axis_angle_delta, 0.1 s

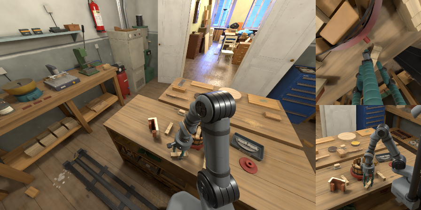R 375 239 31, 1 1 -100, 1 -100 -1, 56. Base. Camera 14 209 762, 66 36 -66, 48 -88 0

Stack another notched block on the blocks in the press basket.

position: 0.0 0.0 0.0; gripper: 1.6
